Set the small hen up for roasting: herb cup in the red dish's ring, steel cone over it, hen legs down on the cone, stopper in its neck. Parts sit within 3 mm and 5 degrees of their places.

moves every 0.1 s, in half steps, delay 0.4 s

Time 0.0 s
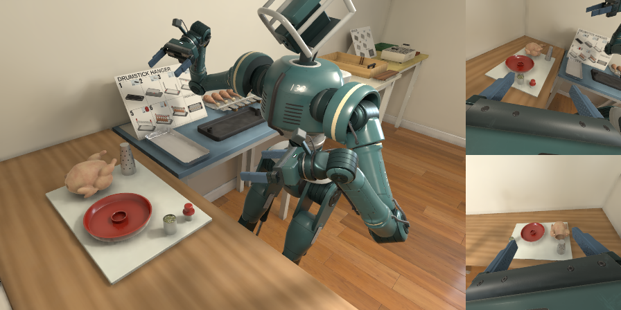C532 R442577503449545427416492554110e463615584 L515608409417533545548500588110e609646399

hold
B500501504
B500503513
B500507527
B501511541
B501514552
B501516561
B500518569
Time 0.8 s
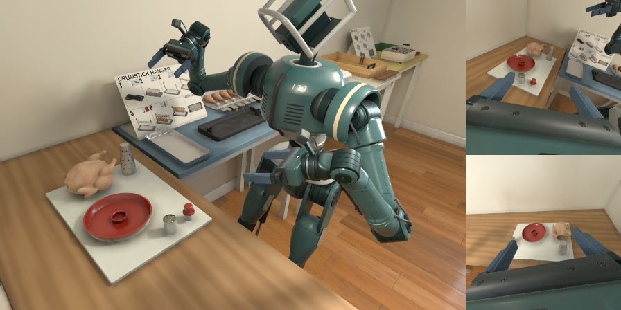C532 R442577499451545426415492552110e462615582 L518608407416533543546500589110e611646399

B500519574
B500519576
B500519575
B500519573
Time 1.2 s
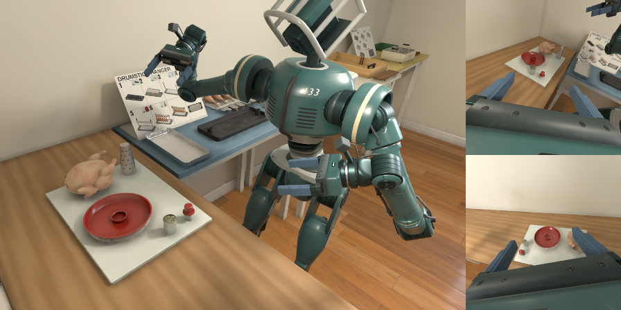C532 R448577475463545419407492537110e455615562 L537608396410533529530500595110e629646403

B500517567
B500515559
B500512549
B501509538
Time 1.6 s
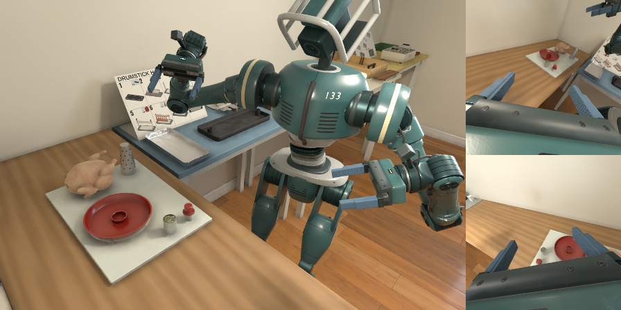C532 R461577443482545413402492515110e449615531 L567608387406533508508500600110e654646414

B501506524
B500503510
hold
hold
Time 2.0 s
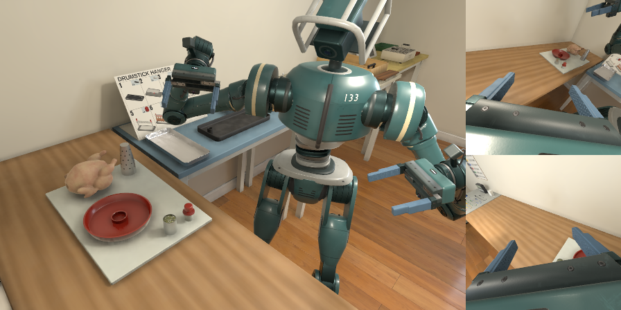C532 R476577423497545411400491499110e449615505 L589608384406533492492500600110e672646426

hold
hold
hold
hold
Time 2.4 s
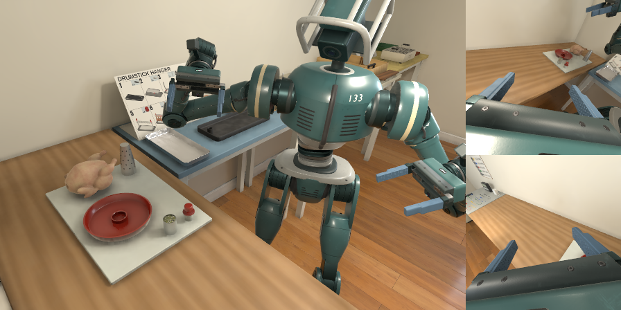C532 R479577419500545411400492496110e450615498 L593608385406533489489500599110e676646430

R496514500500500500464
R492530498503500499500
R485552499505502498500
R480570498510504499500
R476592498518508496500
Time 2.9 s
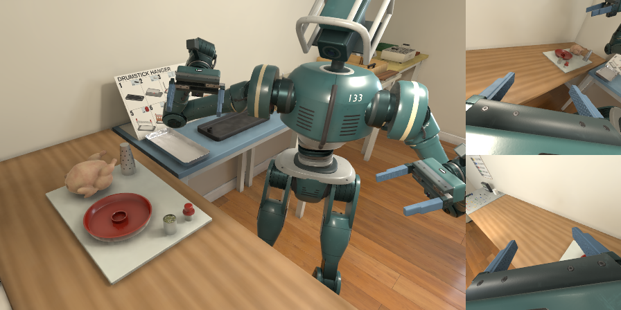C532 R479577419500545411400492496110e450615498 L593608384406533489489500599110e676646430

R471610498525510496500
R467620498530512496500
R466624500531514494500
R467624498531514494500
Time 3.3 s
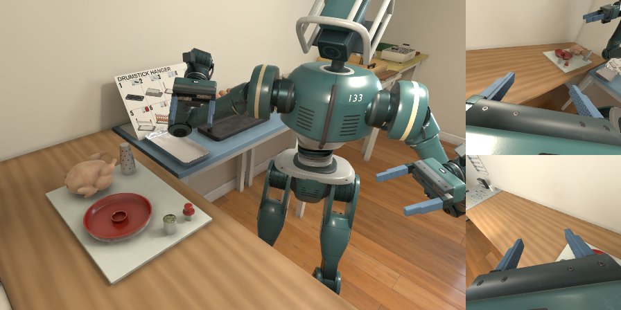C532 R476587419499549413400493497078e455626498 L593608384406533489489500599110e676646430

R470620497529512493500
R475610496526510494500
R479596493521510495500
R483580493513508498500
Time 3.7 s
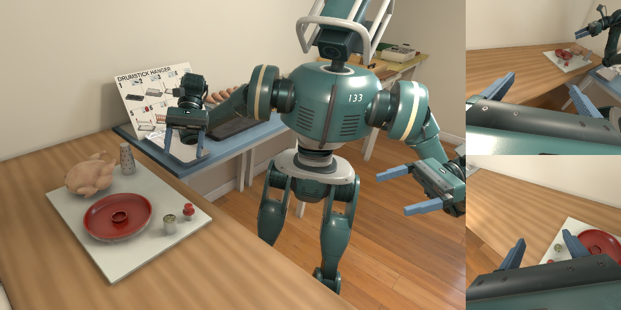C532 R469612418494565424400497504074e464636505 L593608384406533489489500599110e676646430

R489564492505504498500
R493544492
R495530493
R498518495
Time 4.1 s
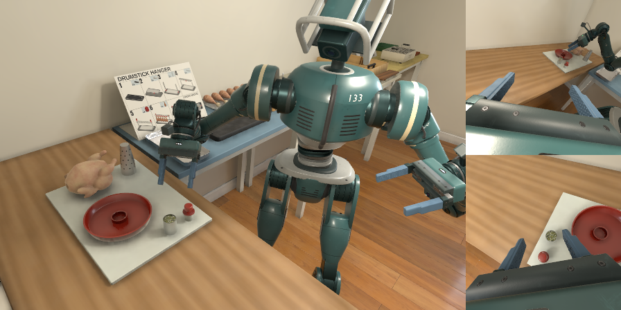C532 R464635417492578438401500512074e468639510 L593608384406533489489500599110e676646430

hold
R500500500
hold
hold
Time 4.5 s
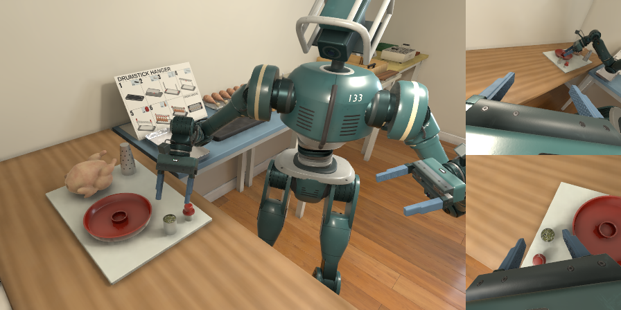C532 R462646415492580440401500514074e471642512 L593608384406533489489500599110e676646430

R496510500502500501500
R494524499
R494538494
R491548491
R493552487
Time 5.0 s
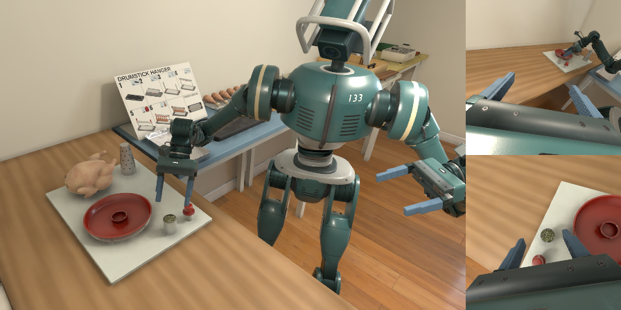C532 R462647415492580440401500514074e471642512 L593608384406533489489500599110e676646430

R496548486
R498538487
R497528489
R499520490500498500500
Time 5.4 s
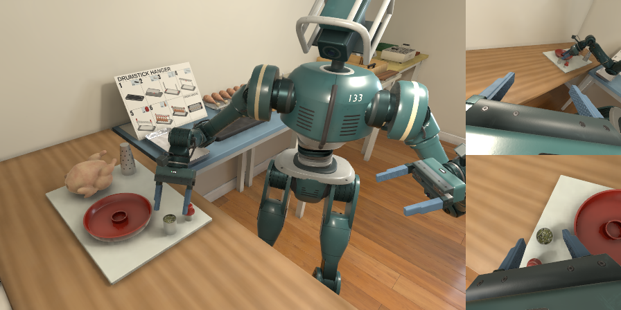C532 R460655413492580441401500514074e474643513 L593608384406533489489500599110e676646430

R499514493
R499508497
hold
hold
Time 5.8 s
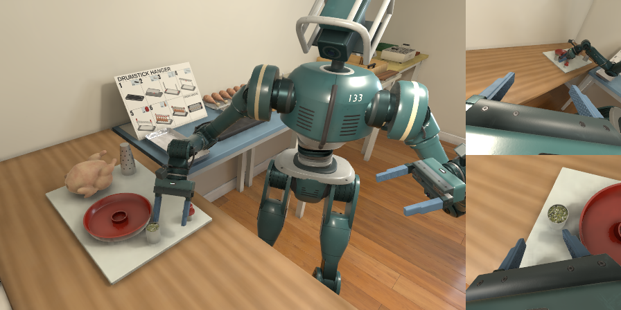C532 R459663411492580441401500514074e476645513 L593608384406533489489500599110e676646430

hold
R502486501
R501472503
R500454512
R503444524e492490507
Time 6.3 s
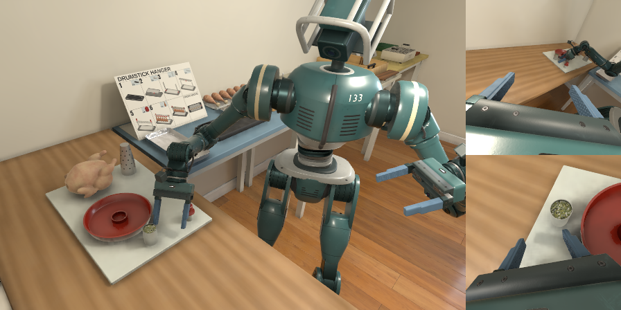C532 R459664410492580441401500513074e476646512 L593608384406533489489500599110e676646430

R508440541e499492518
R509444555
R510454565
R508462568
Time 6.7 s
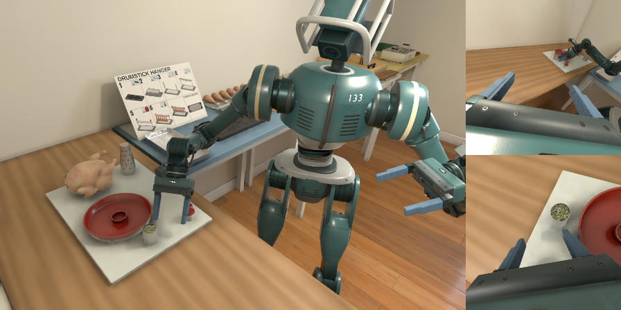C532 R459659411492580441401500513074e474644512 L593608384406533489489500599110e676646430

R508472564
R509480555
R507488542
R504494530500502500500
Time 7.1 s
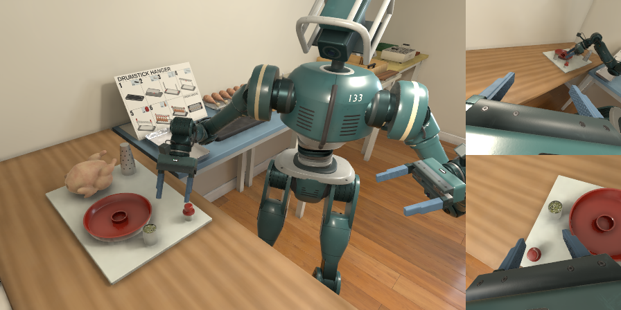C532 R461647422492580440401500513074e476642518 L593608384406533489489500599110e676646430

R502498517
hold
R499500502
hold
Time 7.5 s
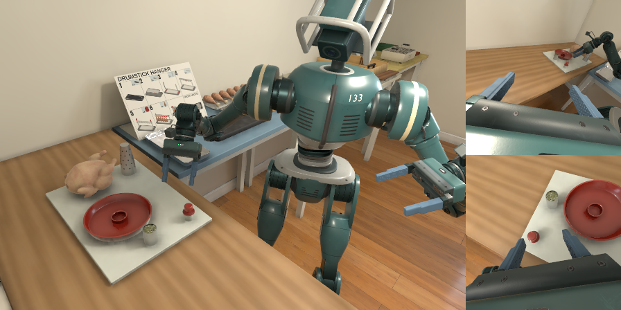C532 R463642434492580441401500513074e482643526 L593608384406533489489500599110e676646430

hold
hold
R492500489500498500500
R485500478498496499500
R476500464496490500500
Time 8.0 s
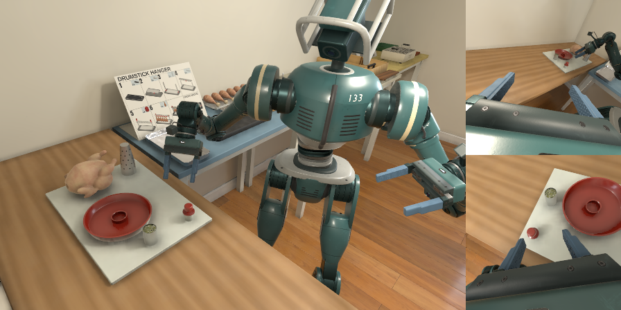C532 R463642436491580441401499514074e483643527 L593608384406533489489500599110e676646430

R468500451493484501500
R459502437488476500500
R455504428484470500500
R458510427484470500500
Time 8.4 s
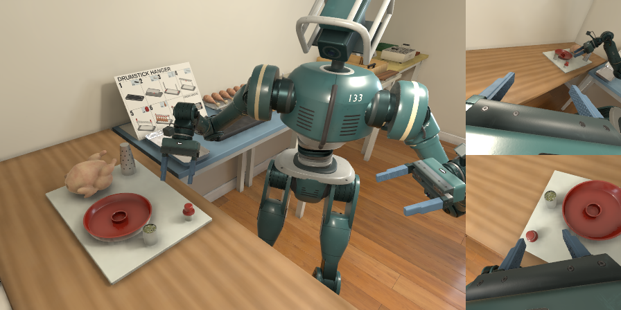C532 R461642433493580440401500512074e481642526 L593608384406533489489500599110e676646430

R464514432487474500500
R473520442489480499500
R482524454492486498500
R492524468
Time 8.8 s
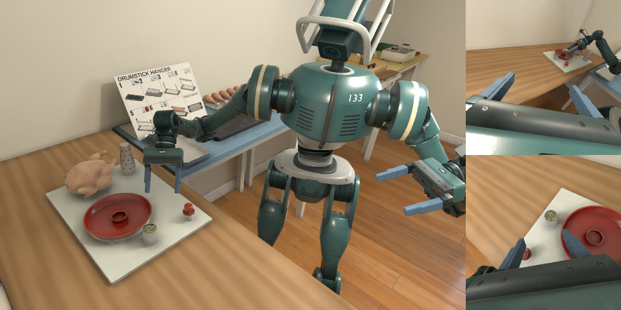C532 R452643419505574433400500493074e473640518 L593608384406533489489500599110e676646430

R497520480
R500512491
R500506496
hold
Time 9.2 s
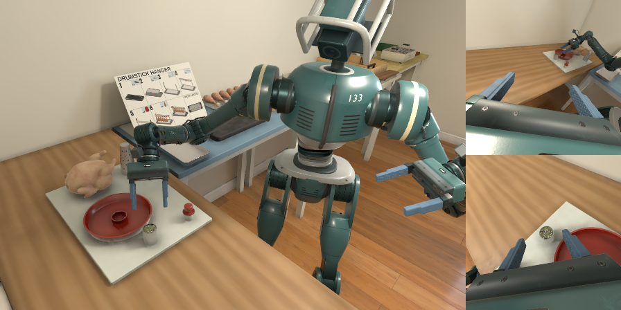C532 R447647408515569430402501480074e468639510 L593608384406533489489500599110e676646430

hold
hold
R500512496e507510495
R501528489
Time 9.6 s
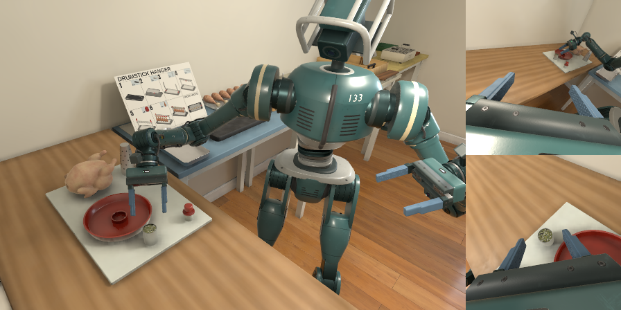C532 R447649406515569429402500480074e468639508 L593608384406533489489500599110e676646430

R503546481
R506552476499498502500
R506548476
R503538481
R502528488
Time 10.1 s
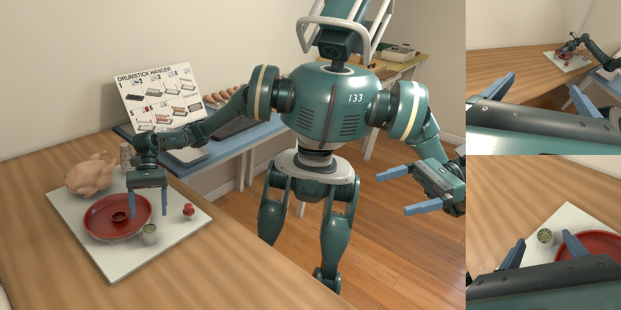C532 R447652405515569429402501480074e469641507 L593608384406533489489500599110e676646430

R503520490
R503510495
hold
hold
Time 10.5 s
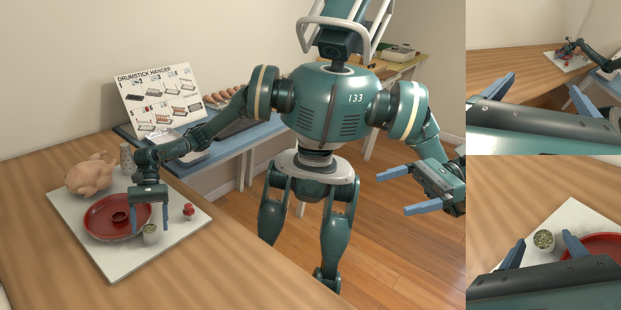C532 R448662400515569429402500479074e471644505 L593608384406533489489500599110e676646430

R500500500500500500460
R500500500500500500460
R500500500500500500460
R500500500500500500460
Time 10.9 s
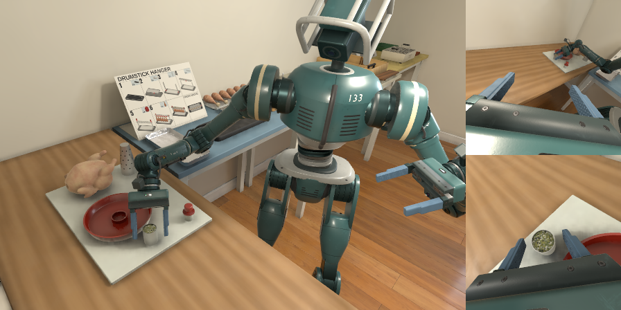C532 R448665398515569429402500479074e471644504 L593608384406533489489500599110e676646430

R500500500500500500460
R500500500500500500460
R500500500500500500490
R500500500500500500490
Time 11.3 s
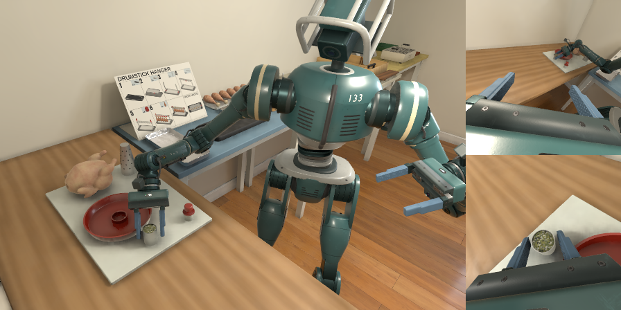C532 R448665399515569429402500479049e471644504 L593608384406533489489500599110e676646430

R500498500500500500490
R500488500
R497472501
R495452502
R490440506500504500500e484486496
R467438519500516500500
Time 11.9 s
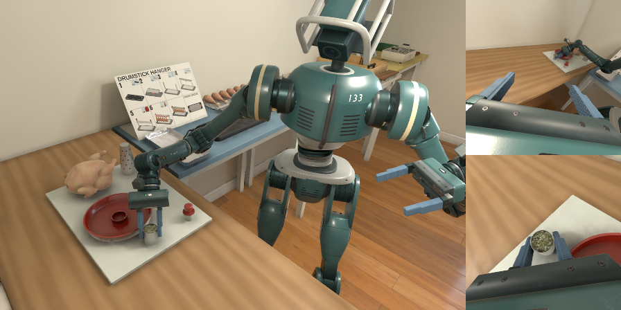C532 R448665399515569429402500479038e471644504 L593608384406533489489500599110e676646430

R445446534500528500500
R427468547500538500500
R417488553500544500500
R417504553500546500500e520512522
